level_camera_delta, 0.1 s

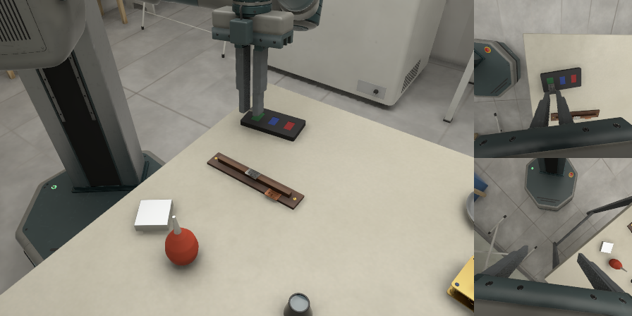R -412 280 378, 0 100 0, 100 0 1, 128. L 1 426 593, -5 98 -21, 86 -7 -50, 16. Camera 474, -4 68 73, 100 6 0

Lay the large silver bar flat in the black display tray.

R500500500500500500500 L503512506499500500499
